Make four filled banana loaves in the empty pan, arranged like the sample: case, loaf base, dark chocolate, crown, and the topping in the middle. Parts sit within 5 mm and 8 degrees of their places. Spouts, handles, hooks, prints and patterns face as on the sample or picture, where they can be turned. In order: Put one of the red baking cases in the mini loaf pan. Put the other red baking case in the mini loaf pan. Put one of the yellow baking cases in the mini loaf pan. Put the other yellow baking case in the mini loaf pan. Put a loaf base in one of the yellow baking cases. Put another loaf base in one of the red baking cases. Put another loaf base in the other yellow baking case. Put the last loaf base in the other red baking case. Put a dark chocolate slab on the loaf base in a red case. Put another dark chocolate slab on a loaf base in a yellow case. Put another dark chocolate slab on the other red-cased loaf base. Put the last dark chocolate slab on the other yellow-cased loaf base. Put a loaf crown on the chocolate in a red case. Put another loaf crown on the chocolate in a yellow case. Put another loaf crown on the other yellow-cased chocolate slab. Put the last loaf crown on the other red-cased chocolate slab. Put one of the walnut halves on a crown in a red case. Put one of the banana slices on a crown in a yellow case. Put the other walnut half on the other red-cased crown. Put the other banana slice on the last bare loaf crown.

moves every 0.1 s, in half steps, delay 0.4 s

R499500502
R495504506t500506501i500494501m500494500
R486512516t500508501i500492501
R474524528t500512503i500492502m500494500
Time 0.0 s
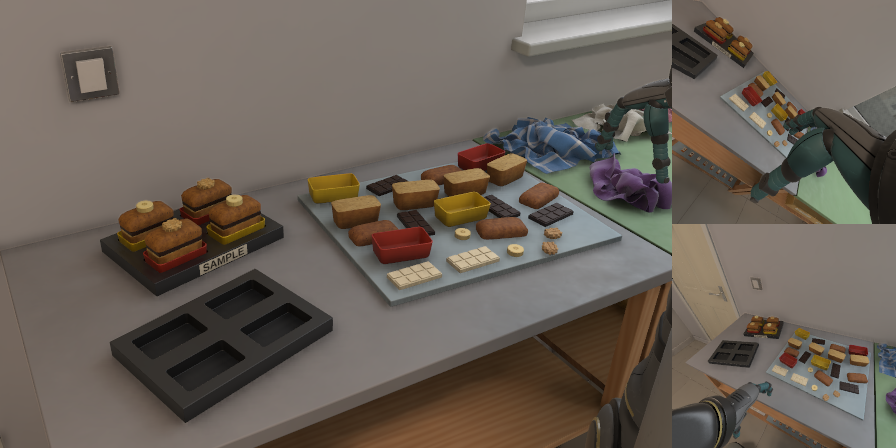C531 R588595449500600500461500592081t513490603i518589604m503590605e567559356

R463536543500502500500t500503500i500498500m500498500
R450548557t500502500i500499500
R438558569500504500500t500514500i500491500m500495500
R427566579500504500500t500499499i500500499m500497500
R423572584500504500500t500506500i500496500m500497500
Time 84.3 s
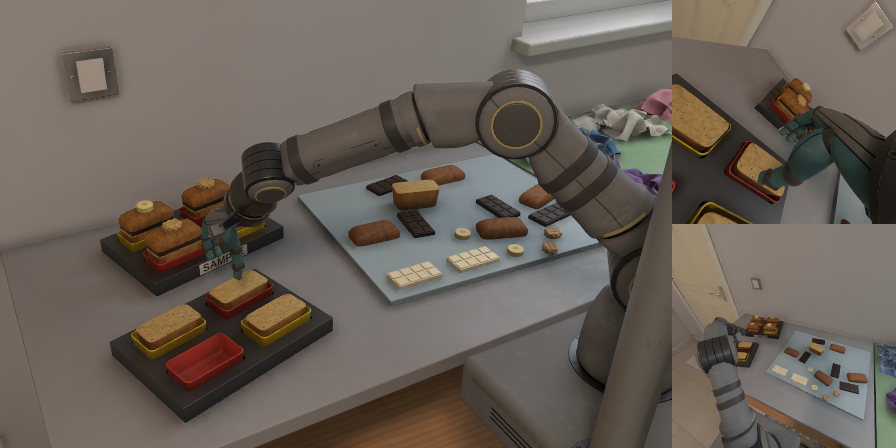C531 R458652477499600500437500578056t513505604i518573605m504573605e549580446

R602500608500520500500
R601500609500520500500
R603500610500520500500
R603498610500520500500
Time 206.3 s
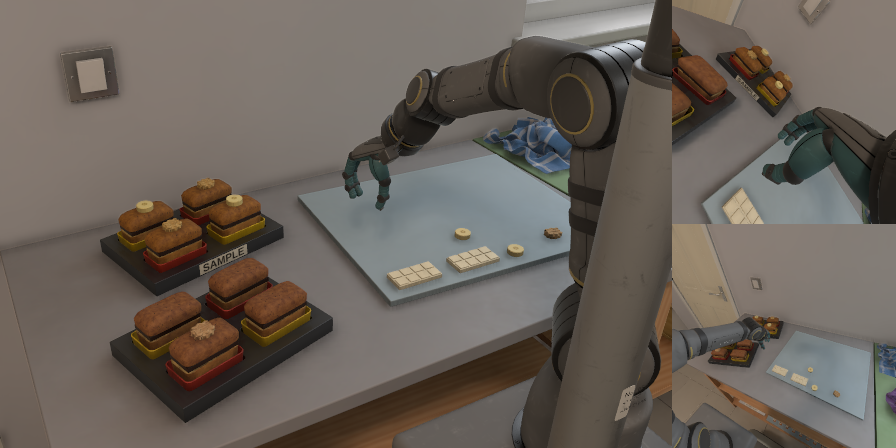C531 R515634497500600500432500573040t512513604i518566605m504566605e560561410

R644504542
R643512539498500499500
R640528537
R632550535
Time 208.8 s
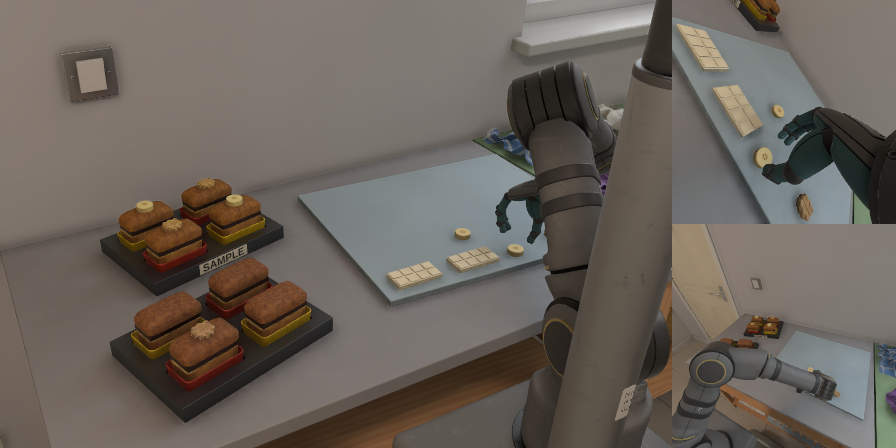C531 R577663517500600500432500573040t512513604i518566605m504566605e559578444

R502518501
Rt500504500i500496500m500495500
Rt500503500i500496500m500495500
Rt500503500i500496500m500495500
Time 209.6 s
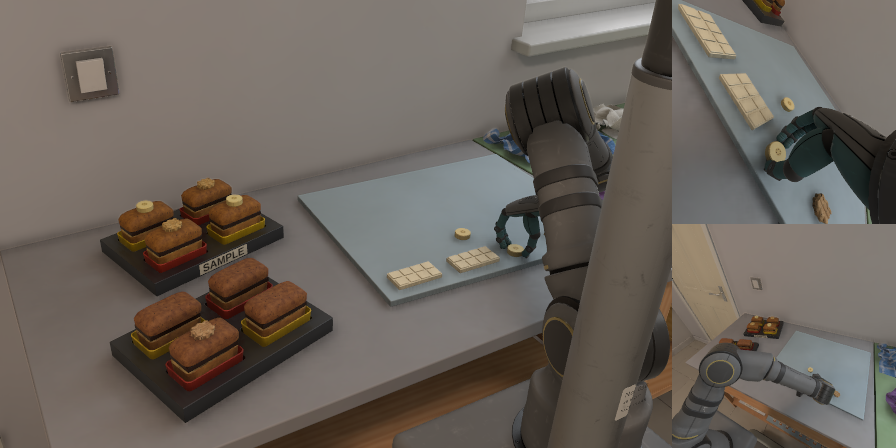C531 R577671517500600500432500573028t513519604i518559605m504558605e559580447

Rt500503500
R500492500t500505500i500499500
R499476502m500499499
R496454500500498500500m500498499
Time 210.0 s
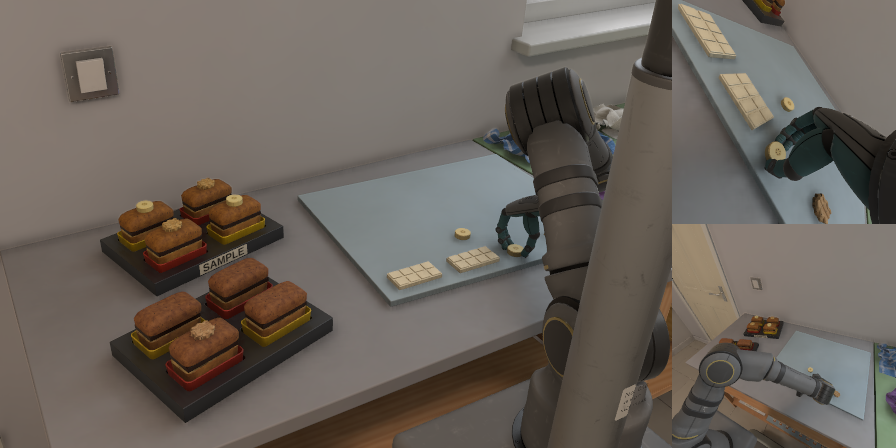C531 R577670517500600500432500573023t513519604i518556605m504555606e559580447

R491430495i500497499m500497499
R474414485500496500500t500504499
R449404472500496500500e483448428
R420412458500494500500
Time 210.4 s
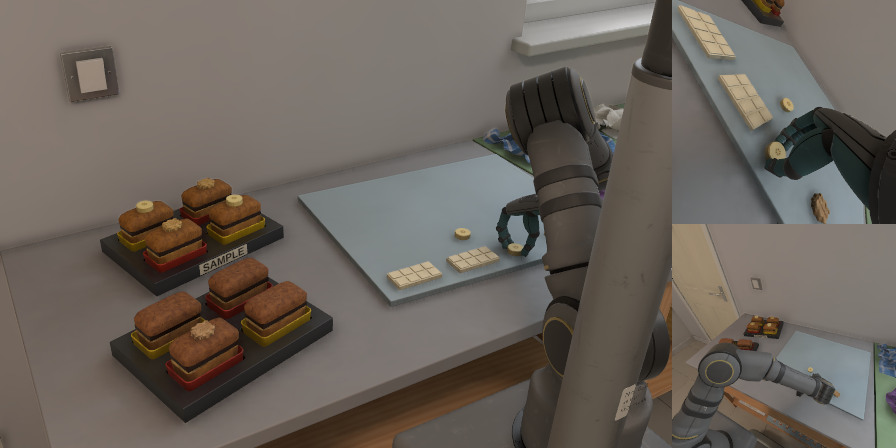C531 R577668517500600500432500573023t513520605i518556606m504555605e559579445

R398430445500494500500
R382454436500494500500
R373474431499494502500
R370486429499492502500
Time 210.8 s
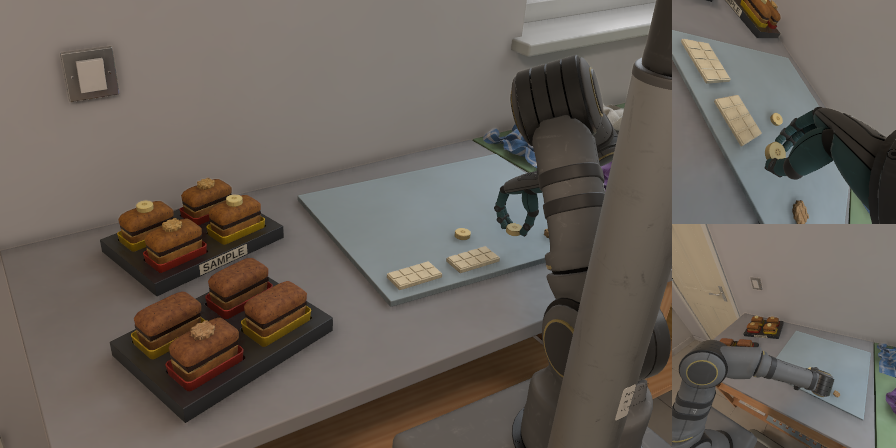C531 R572655514500600500430500572021t513521605i518555605m504554605e557571435

R370494429499492502500
R370498429500492500500
R370500429500492500500
R368500429500490500500
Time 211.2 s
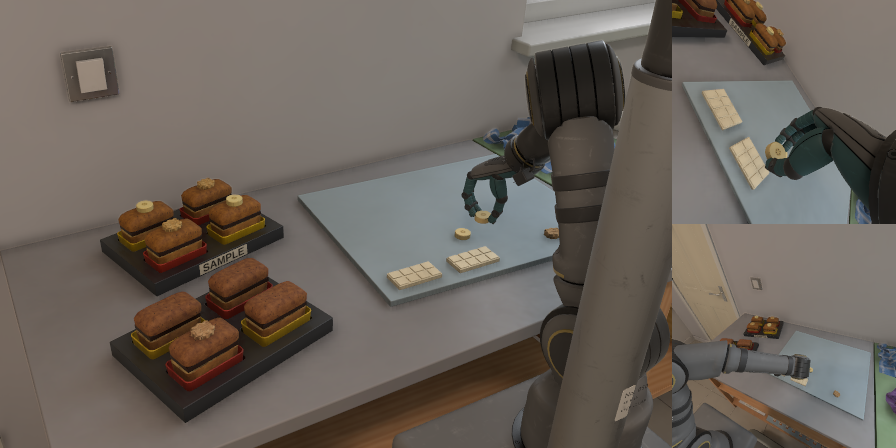C531 R556647505500600500428500570021t513521604i518555605m504554605e558565422

R368498429499490502500
R370498429499492502500
R370498429499492502500
R370500429500492500500
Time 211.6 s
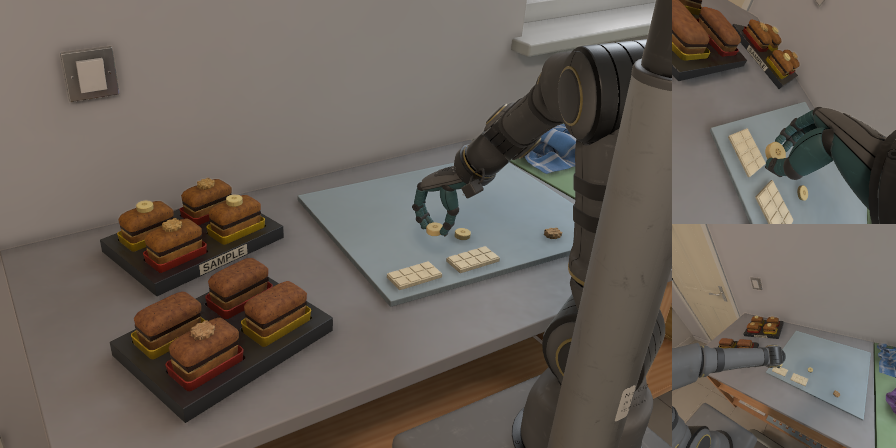C531 R532647492500600500425500566021t513521604i518555605m504554605e564560410

R368500429500492500500
R370500429
R373502431499494502500
R384506437
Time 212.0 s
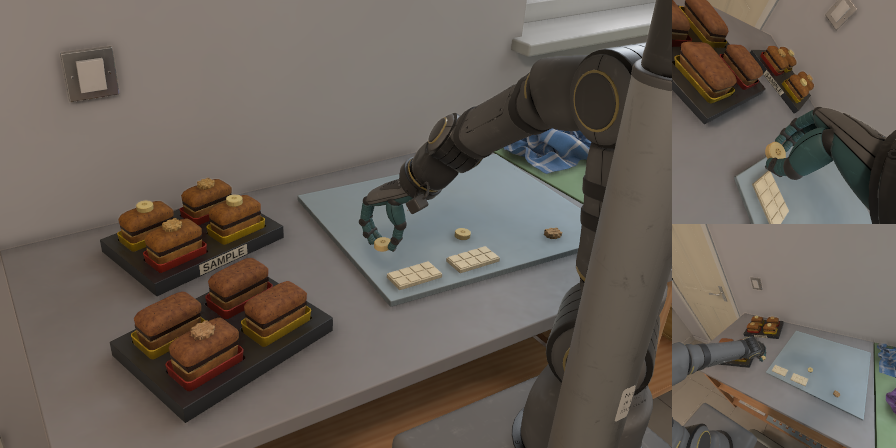C531 R513647482500600500422500563020t513521604i518555605m504554605e565560407

R398510445
R421516456499498502500e449510490
R448522471e457510492
R472520484
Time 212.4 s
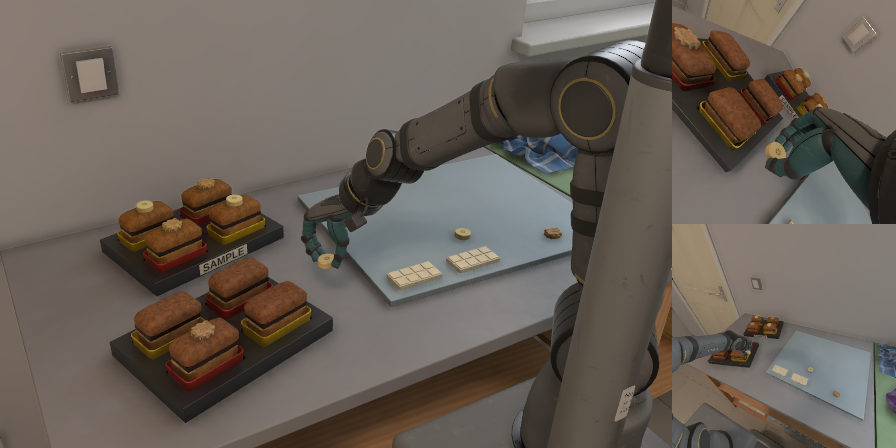C531 R491647470501600500420500560020t513521604i518555605m504554605e559561407

R490514494
hold
hold
hold
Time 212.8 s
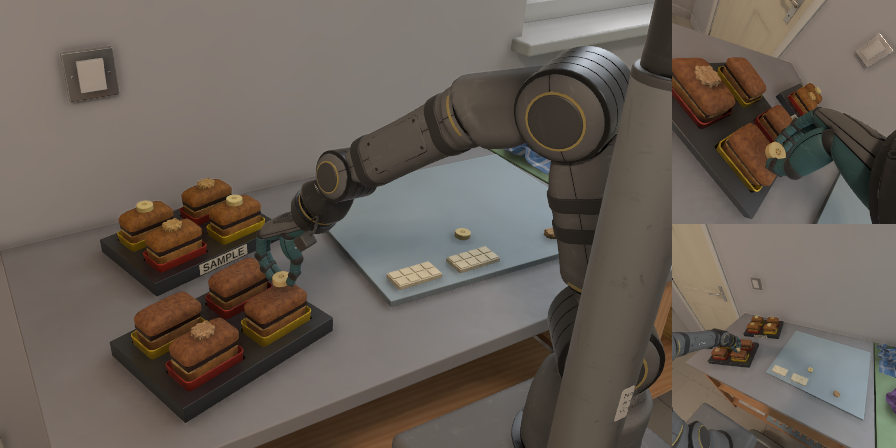C531 R477649462500600500419500558020t513521604i518555605m504554605e551562406

hold
hold
hold
R501498503
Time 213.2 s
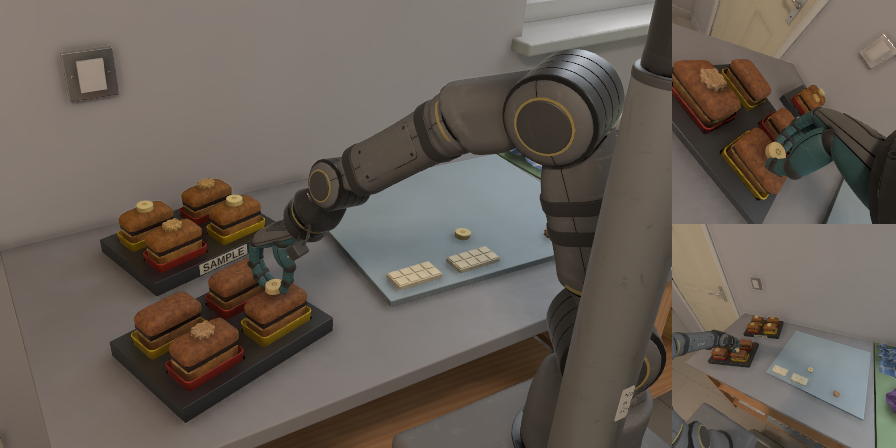C531 R475651461500600500419500558020t513521604i518555605m504554605e549563406

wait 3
R502502501503500502500
R503502499507498504500
R503504499510498506500
R503502499512498507500
R503504499512498507500
R504504500512498507500t501502500i500499500m500499500
Rt500501500i500499500m500499500
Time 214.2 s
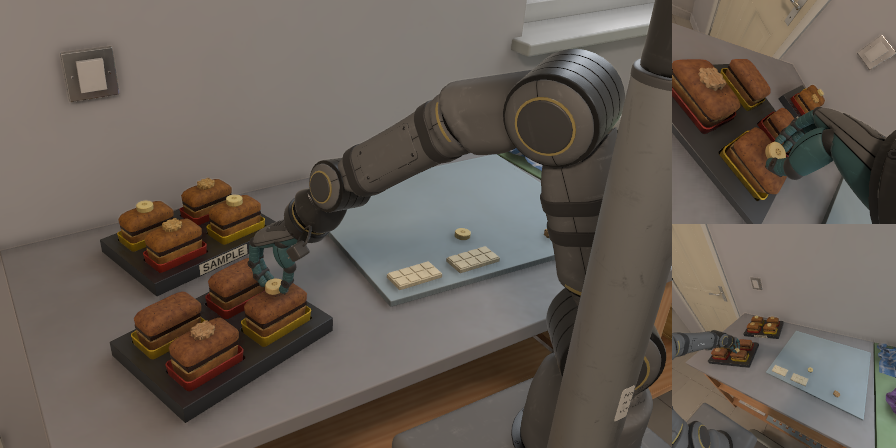C531 R475652461499600502418498558020t513521604i518555605m504554605e550563406

R502504501t500499500i500501500m500501500
Rt500499500i500502500m500502500
Rt500498500i500503500m500503500
Rt500497500i500503500m500503500
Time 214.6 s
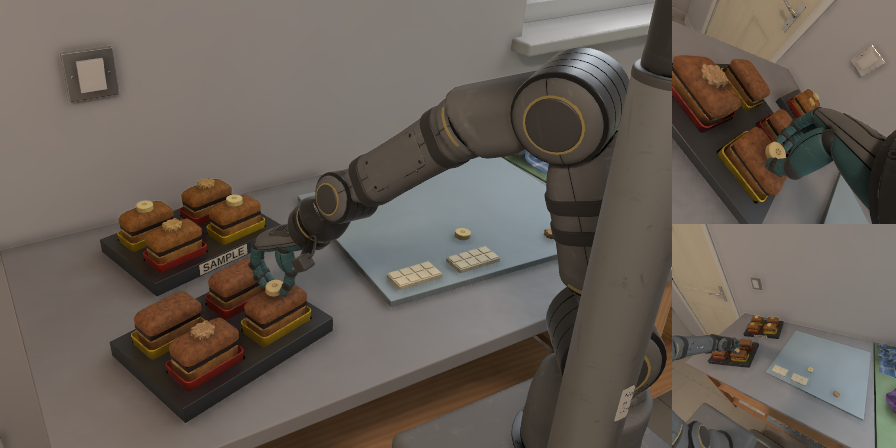C531 R476652461495599509418491557020t513521604i518555605m504554605e551562405

Rt500494500i500506500m500507500
Ri500506500m500508500
Ri500505500
Ri500503500
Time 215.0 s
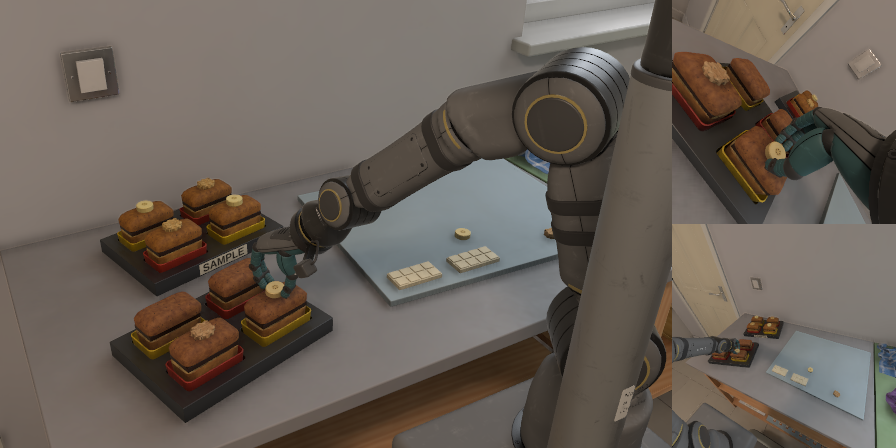C531 R476653461494599510418489556024t513520604i518557605m504556605e551562405

hold
R501490503
R503476504
R516462512497502501500
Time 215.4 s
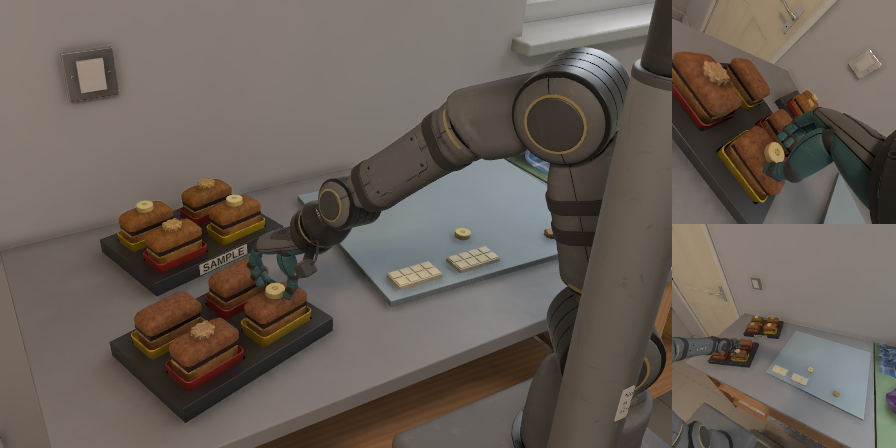C531 R476653461494599510418490556035t513515604i518563605m504563605e551562405

R538456521496506500500
R567458540492508498500
R594466557491512495500
R612478570488514493500
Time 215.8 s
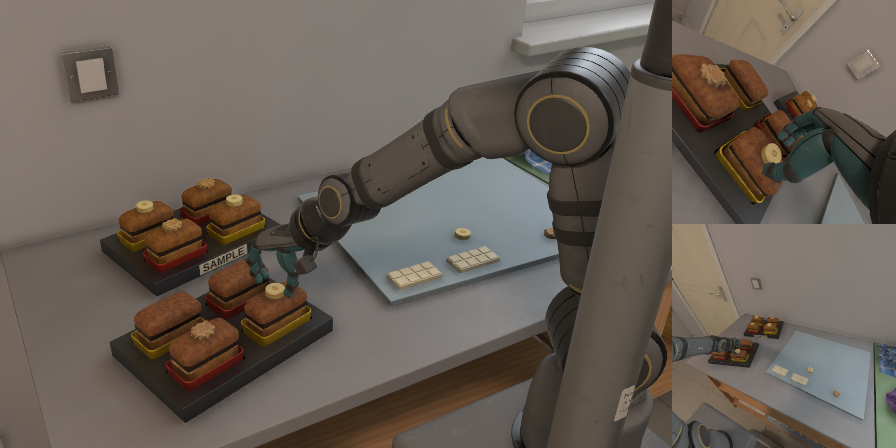C531 R476651462494599510418490556037t513514604i518564605m504564605e552562405

R623486576486518492500
R629494577486520492500
R629498577487522490500
R631500578487522490500
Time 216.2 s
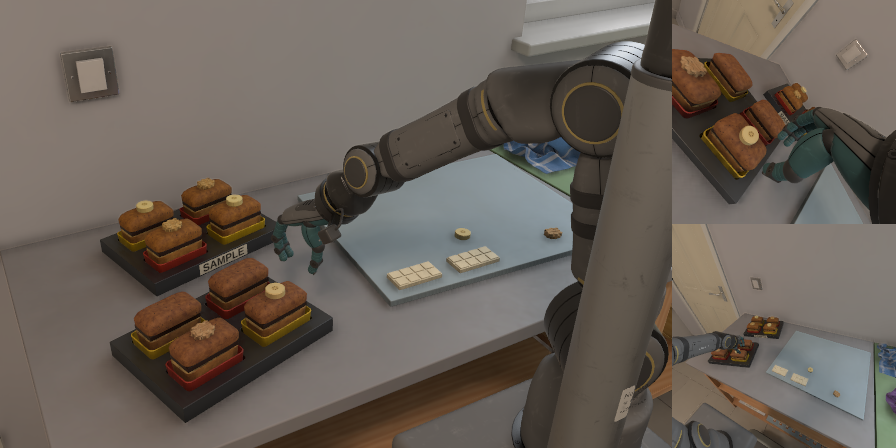C531 R489644469496600506421494561037t513514604i518564605m504564605e562560406

R628500578487522490500
R628500578489524491500
R628500578491526492500
R631500578493526492500e449510526
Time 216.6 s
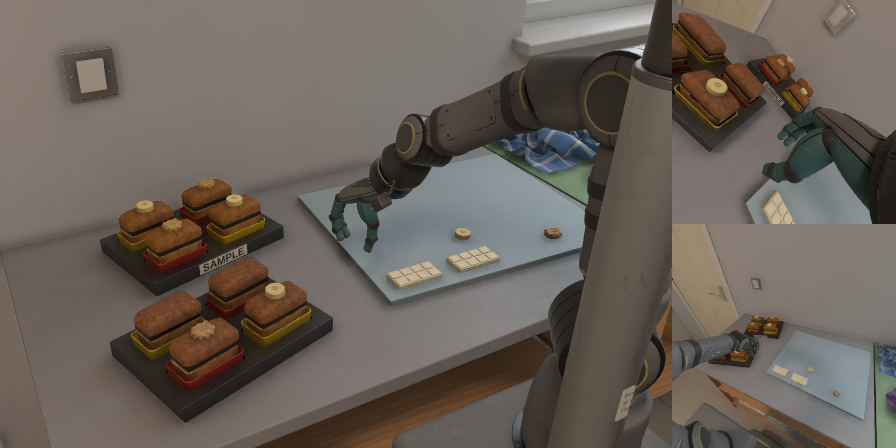C531 R510643481501600498429502570037t513514604i518564605m504564605e567560407

R631500578495526493500
R629498577498526495500
R629498577502526497500
R630500575504526497500
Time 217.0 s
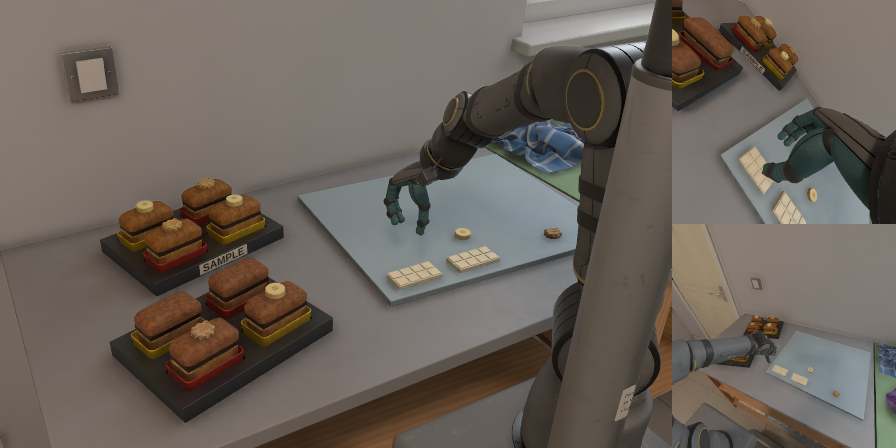C531 R529643492504600492438509578037t513514604i518564605m504564605e564560409

R630502575505524498500
R633502574506524501500
R633502574508522502500e501536581
R631508573510522503500
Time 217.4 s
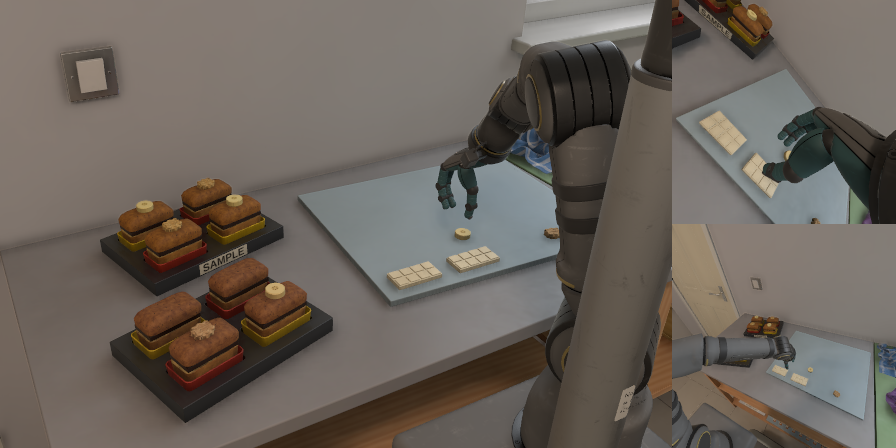C531 R552643506505599490452511587037t513514604i518564605m504564605e554564418

R629516572510520503500
R622534568510520503500
R613554563510518503500
R593570552510514503500
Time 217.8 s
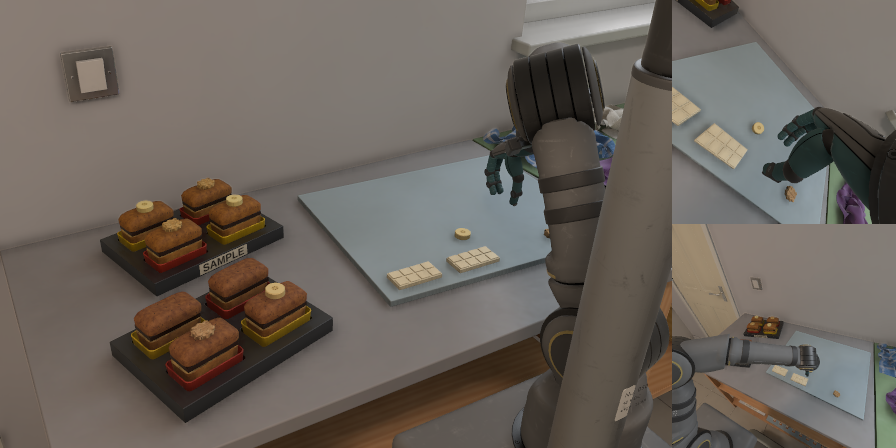C531 R574643518503600493464508593037t513514604i518564605m504564605e554569431

R566580537508510502500
R538576521505508503500e519542543
R519564511
R507544504
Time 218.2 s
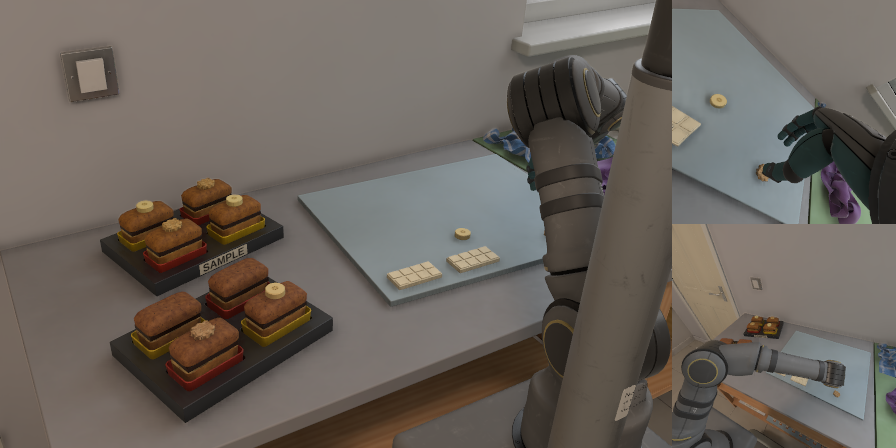C531 R592651529501600498473503596037t513514604i518564605m504564605e560578444

R502524501
hold
hold
hold
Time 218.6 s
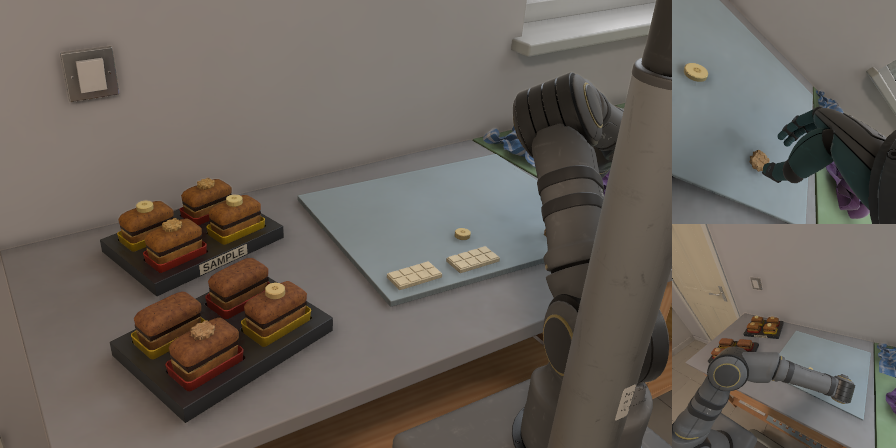C531 R598662532499600500476500597037t513514604i518564605m504564605e563584450

hold
hold
hold
R498500499
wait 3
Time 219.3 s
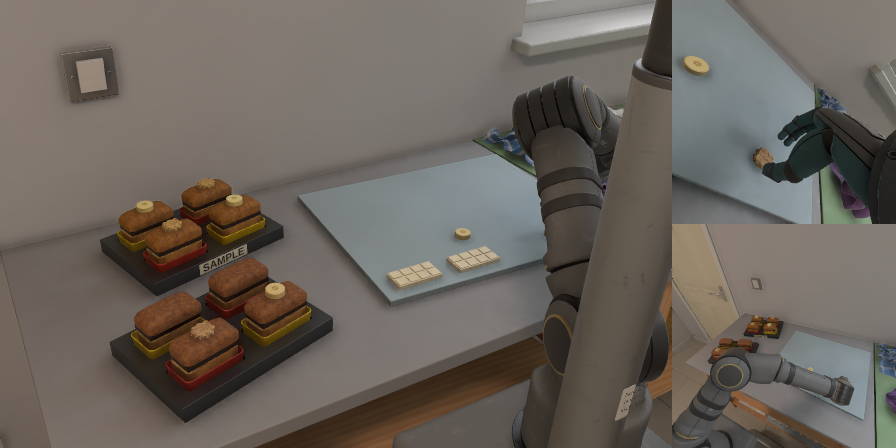C531 R598663532500600500476500597037t513514604i518564605m504564605e563584451

hold
R500514500
R500528500
R500538500
R500538500t500504500i500498500m500497500
R500528500t500506500i500496500m500495500
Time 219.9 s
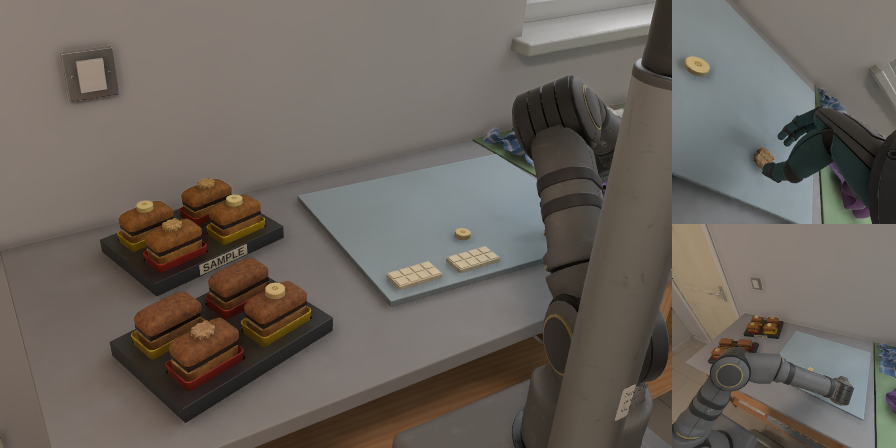C531 R597663532500600500476500597037t513514604i518564605m504564605e563584451

R500518500i500496500m500495500
Rt500505500i500496500m500495500
Rt500504500i500496500m500495500
Rt500504500i500496500m500495500
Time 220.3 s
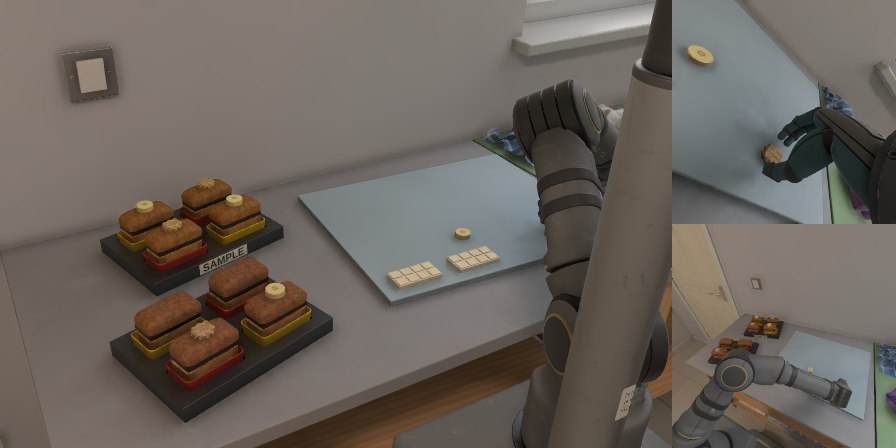C531 R597669532500600500476500597035t513516605i518563605m504563605e564586452

R500500500t500504500i500496500m500495500
Rt500499500i500496500m500499500
Ri500496500
Rt500504499i500499500m500498499
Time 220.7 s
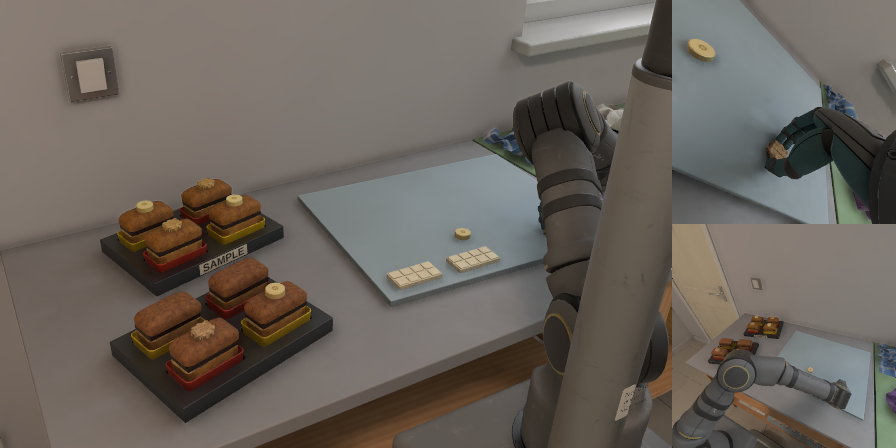C531 R597670532500600500476500597023t513522605i518558605m504557606e564587453

Rt500507499m500497499
R500492500
R500478500
R496456500500498500500i500498499
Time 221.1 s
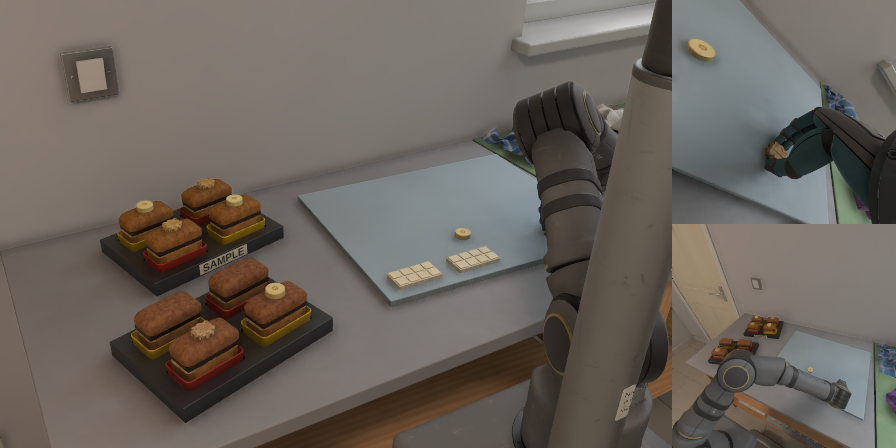C531 R597670532500600500476500597022t513520605i518555605m504556606e564587453

R489434496500496500500
R472416489500494500500
R449406481500492500500
R421412469500490500500e461444435
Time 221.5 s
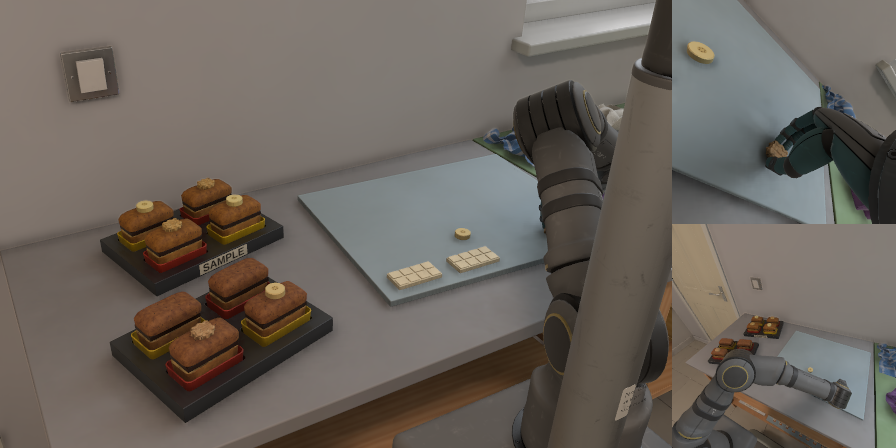C531 R597669532500600500476500597021t513522605i518556605m503556606e564586452

R396428460500488500500e457442425
R380450451498486499500e460446420
R371470448498484499500e467452420
R367484446498484499500
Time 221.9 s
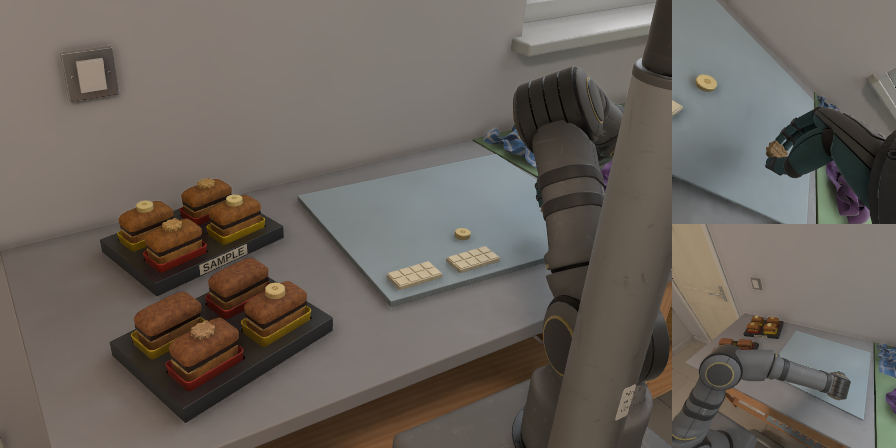C531 R590654529500600500472500596021t513522605i518556605m503556606e560578444

R365494447500484500500
R366498445499484502500
R366500445499482502500
R366500445499482502500
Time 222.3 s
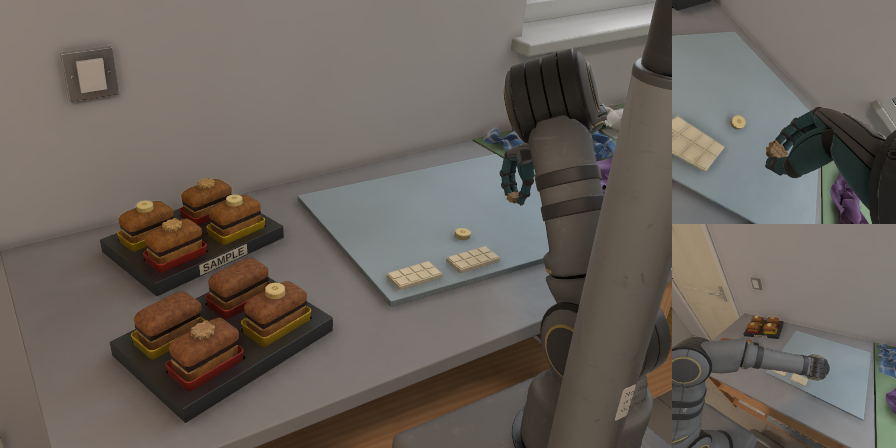C531 R573647522500600500466500594021t513522605i518556605m503556606e555571434

R365498447500482500500
R365498447500482500500e491490458
R365498447500482500500
R365500447499482502500
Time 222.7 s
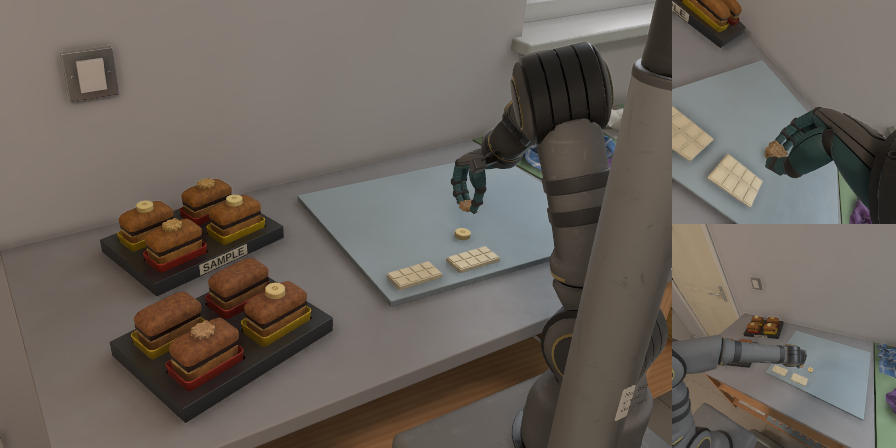C531 R548647512500600500456500590021t513522605i518556605m503556606e554565420

R365500447499482502500
R366500448499482502500
R366500445500482500500
R366498445500484500500e455512477
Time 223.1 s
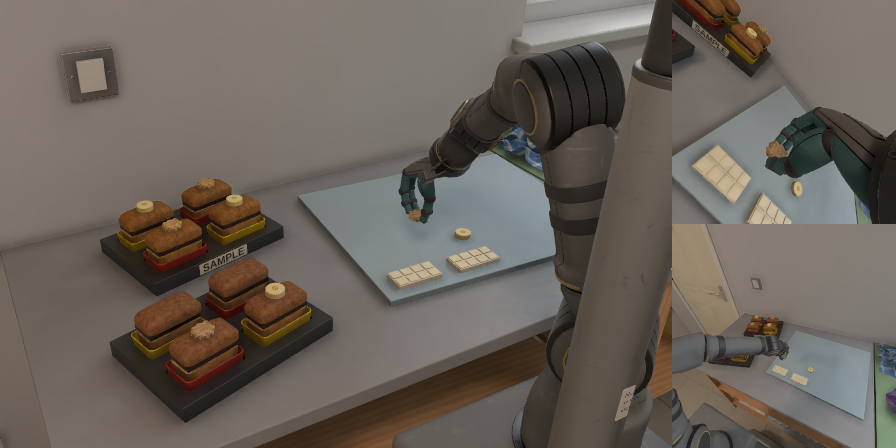C531 R528647504500600500448500586021t513522605i518556605m503556606e553563415

R366498445500484500500
R365498447500486500500
R365500447499486502500
R367502446499488502500
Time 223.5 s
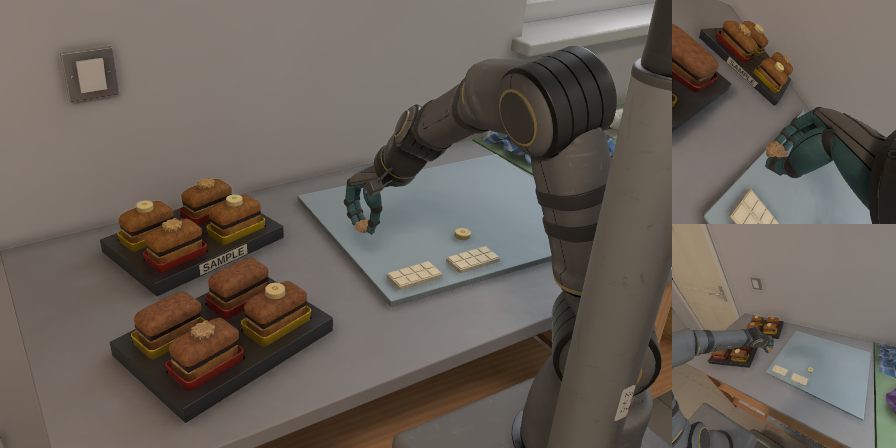C531 R504647494500600500439500579021t513522605i518556605m503556606e547564411

R371504448499488502500
R382508452500490500500
R399512459500492500500e443538479
R424518469
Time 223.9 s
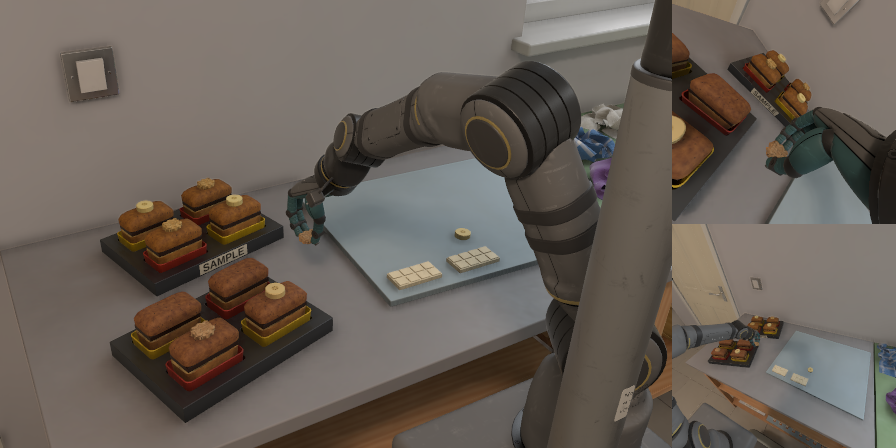C531 R481647486500600500433500574021t513522605i518556605m503556606e538568407

R449522481
R472520489
hold
hold
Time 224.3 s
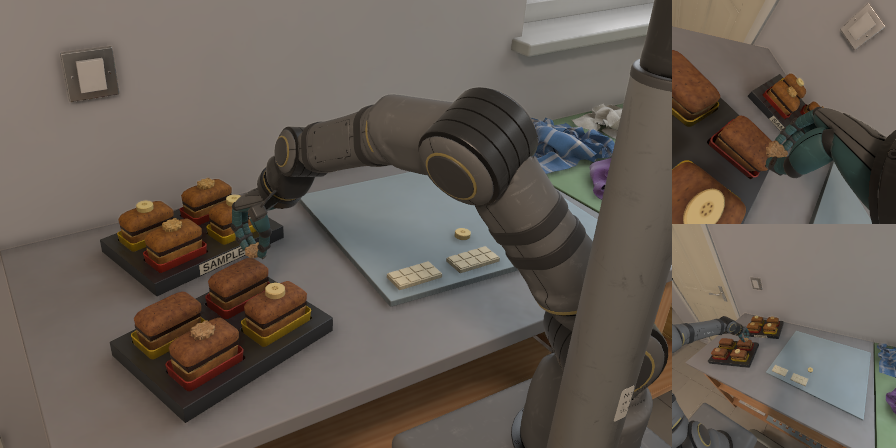C531 R464649478501600500430501571021t513522605i518556605m503556606e528574404

hold
hold
hold
hold
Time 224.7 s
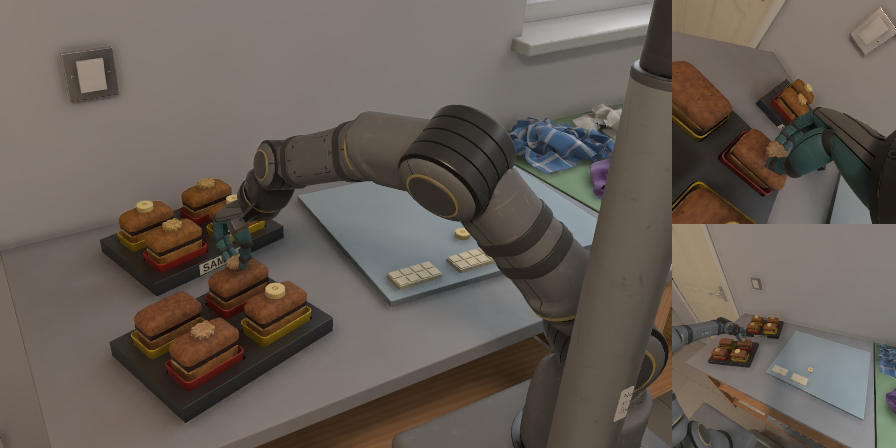C531 R460651477500600500429501571021t513522605i518556605m503556606e526576403

R503498504
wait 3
R502506501500498500500
R503512499500496500500t500503499i500499500
R503514499t500501500m500499500
Rt500499500i500501500m500501500
R502504501t500499500i500501500m500502500
Rt500498500i500503500m500502500
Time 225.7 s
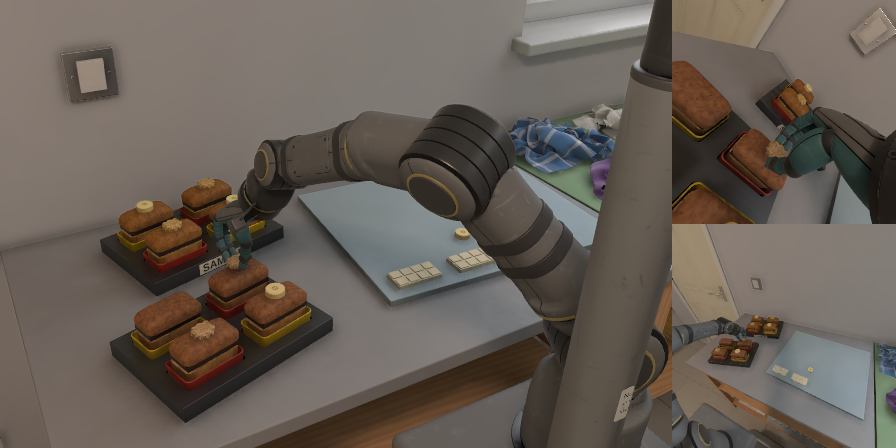C531 R460652477500600500429500570021t513522605i518556605m503556606e526576404

Rt500498500i500503500m500503500
Rt500494500i500506500m500506500
Rm500506500
hold
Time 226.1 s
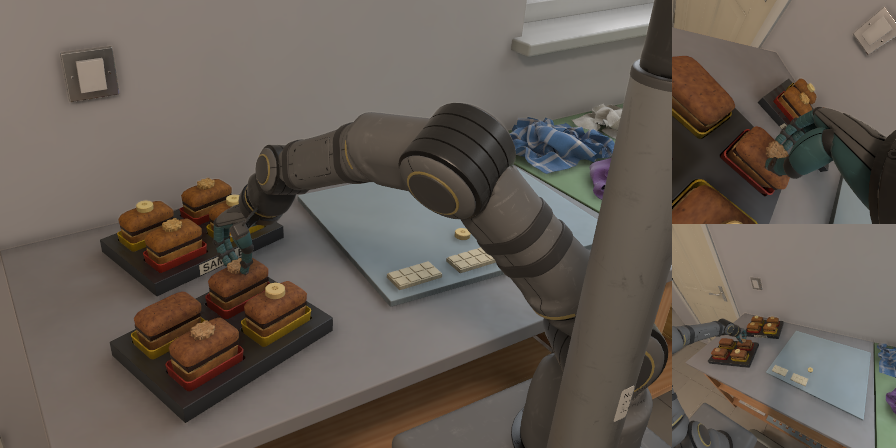C531 R460653477500600500428500570024t513521605i518557605m503557606e526576404

Rm500502499
R502498501
R502486501
R503472502t500499500i500502500m500501500
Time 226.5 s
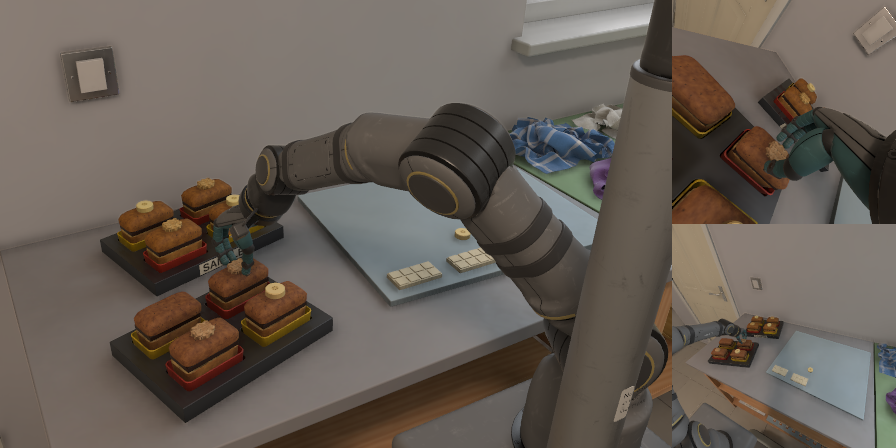C531 R460653477500600500428500570034t513516605i518562605m503563606e526576404

R521460512t500498499m500502500
R545458525500502500500
R574466544500504500500t500499500
R597476556500508500500
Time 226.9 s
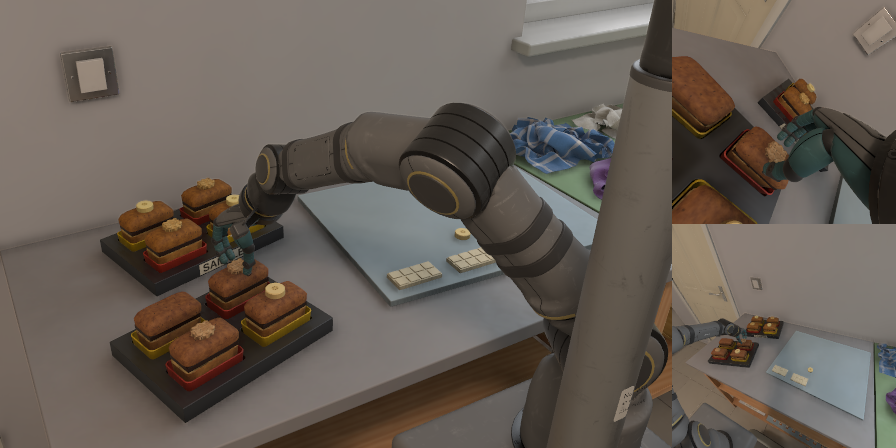C531 R460652477500600500428500570036t513515605i518563605m503564605e526575404

R613486563500510500500
R622490568500510500500
R626494570500510500500e543480529
R626498570500512500500
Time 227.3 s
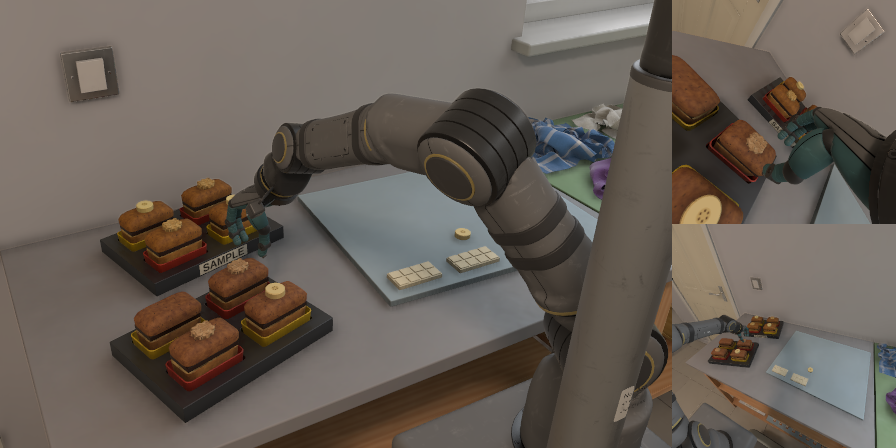C531 R469646482500600500429500571040t513513604i518565605m503566605e532571406

R626500570500512500500
R626500570500514500500
R626500570500514500500
R626500570500514500500
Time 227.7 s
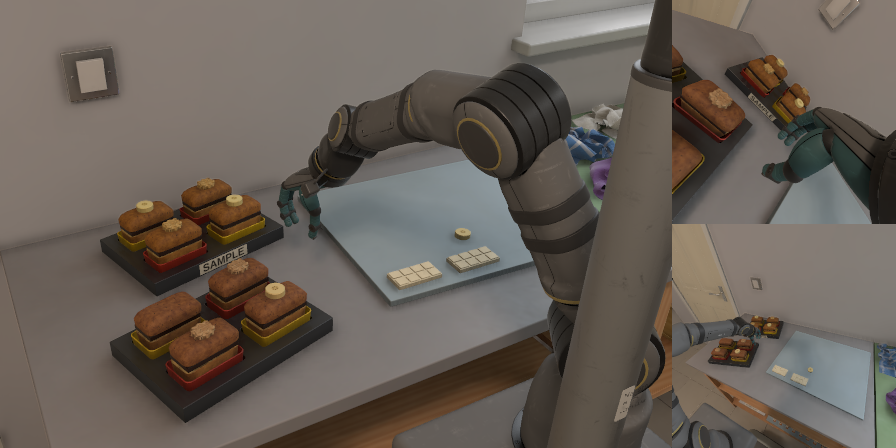C531 R487645492500600500433500574039t513513605i518565605m503566605e539568410

R626500570500512500500
R626500570501512498500e509510542
R626500570501512498500
R624502569500514500500
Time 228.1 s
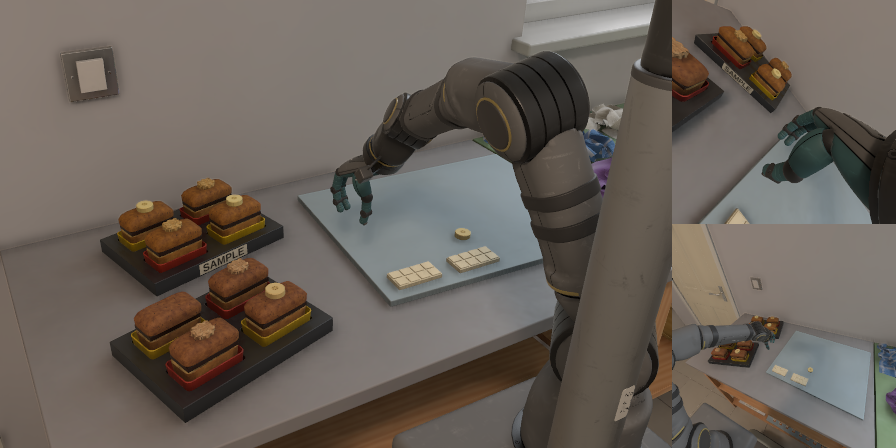C531 R510645505499600500440500580039t513513605i518565605m503566605e545566416

R624510569500512500500
R622520568500512500500
R613538563500510500500
R603556558500508500500
